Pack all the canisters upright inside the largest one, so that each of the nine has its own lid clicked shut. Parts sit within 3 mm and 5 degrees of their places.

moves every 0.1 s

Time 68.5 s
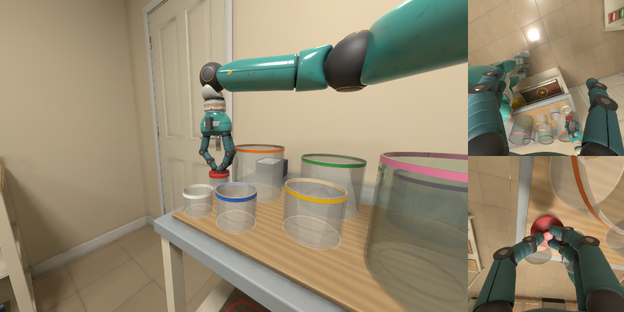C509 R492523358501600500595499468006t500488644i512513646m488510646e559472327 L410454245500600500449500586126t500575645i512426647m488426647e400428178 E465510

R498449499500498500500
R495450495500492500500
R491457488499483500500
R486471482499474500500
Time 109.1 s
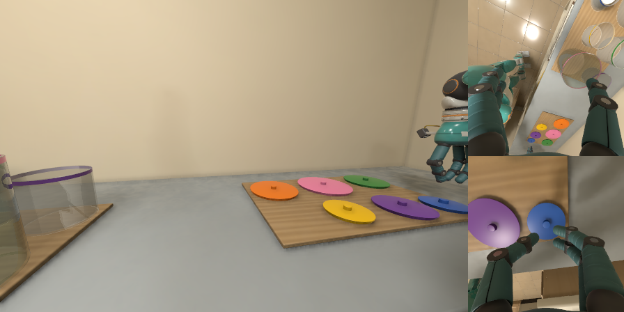C509 R650534353502600500600498508021t500480645i512519646m488519646e630450286 L410454245500600500449500586126t500575645i512426647m488426647e400428178 E465510

R499529499
R500518500
R500509500
hold
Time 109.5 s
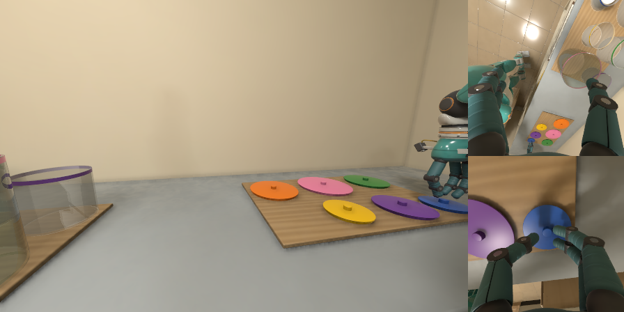C509 R650543353502600500600498509021t500480645i512519646m488519646e628452289 L410454245500600500449500586126t500575645i512426647m488426647e400428178 E465510

hold
R500500500
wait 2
R500501500
R501503500
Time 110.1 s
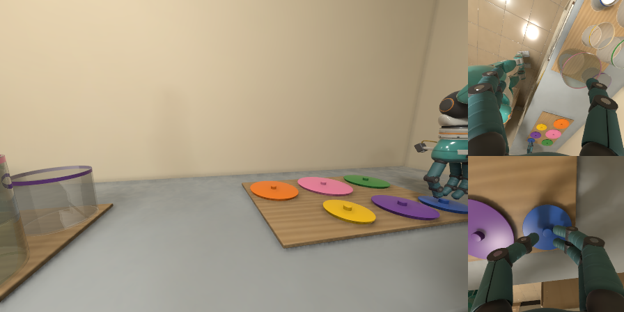C509 R650543353502600500600498509021t500480645i512519646m488519646e628452289 L410454245500600500449500586126t500575645i512426647m488426647e400428178 E465510

R501504500499500500500
R500505500
R500506500
R500506500
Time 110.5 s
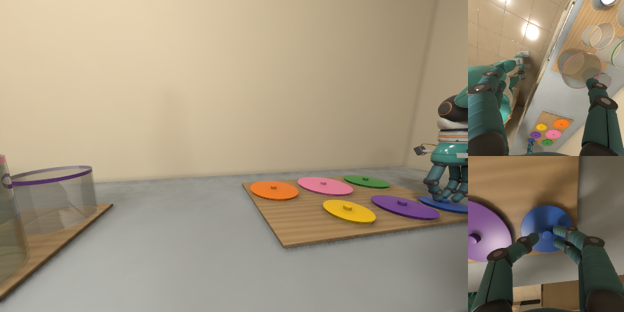C509 R650546353502600500600498509021t500480645i512519646m488519646e628453290 L410454245500600500449500586126t500575645i512426647m488426647e400428178 E465510

R500505500
R500505499
hold
R500502500t500499501
Rt500501500i500498500m500498500
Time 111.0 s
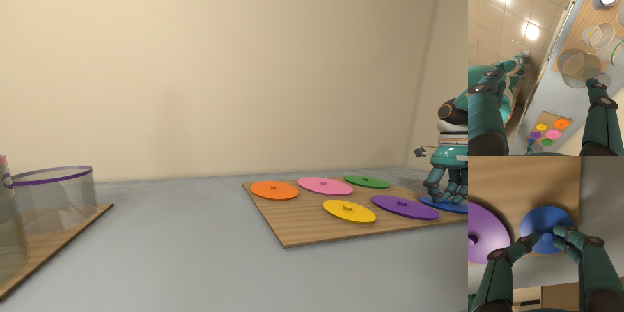C509 R650547353502600500600498508021t500481645i512519646m488519646e628454291 L410454245500600500449500586126t500575645i512426647m488426647e400428178 E465510

Rt500504499i500496499m500496499
Rt500507498i500494498m500494498
hold
R500501500t500505499i500496499m500496499
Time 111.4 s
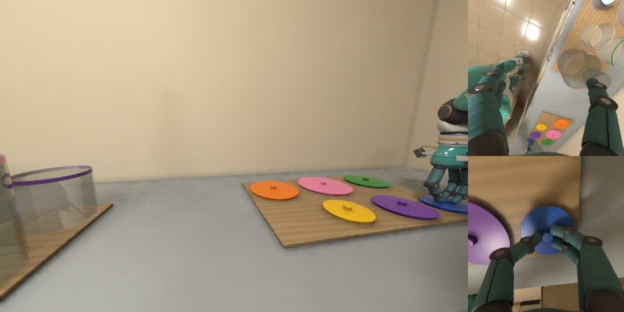C509 R650547353502600500600498509011t500486643i512515645m488514645e628454291 L410454245500600500449500586126t500575645i512426647m488426647e400428178 E465510

Rt500509496i500492497m500492497
Rt500514494i500488496m500488496
R500498500
R500493500t500514494i500488496m500488496
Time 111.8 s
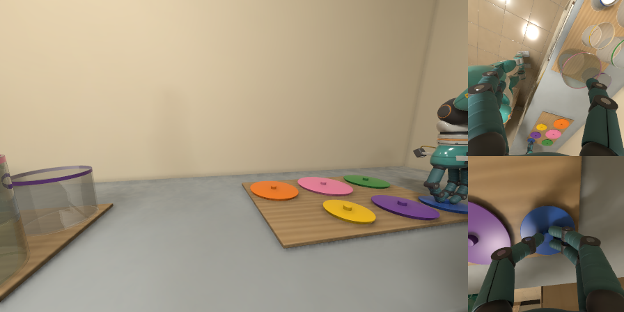C509 R650547353502600499600498509006t500489643i512512645m488512645e628454291 L410454245500600500449500586126t500575645i512426647m488426647e400428178 E465510

R500484500t500514494
R497477500t500515493m500488495
R485474500i500488495m500487495
R472475499
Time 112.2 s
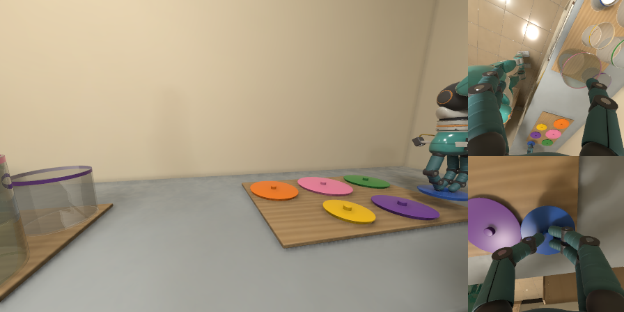C509 R646537353502600500600498509006t500489643i512512645m488512645e629450287 L410454245500600500449500586126t500575645i512426647m488426647e400428178 E465510

R457479499
R445482499
R439483499
R439483498e501499498
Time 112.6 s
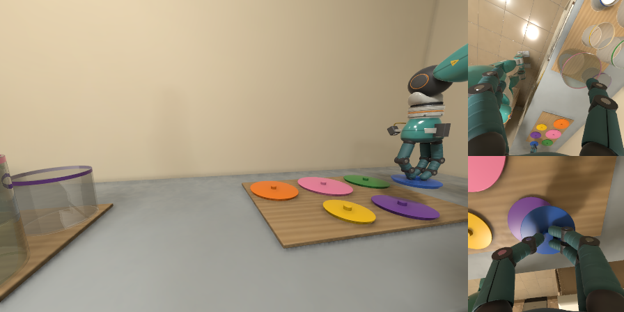C509 R623529352502600500600498509006t500489643i512512645m488511645e630446282 L410454245500600500449500586126t500575645i512426647m488426647e400428178 E465510

R438483498e499502503
R439484499e497503508
R438485498500500500500
R437483499
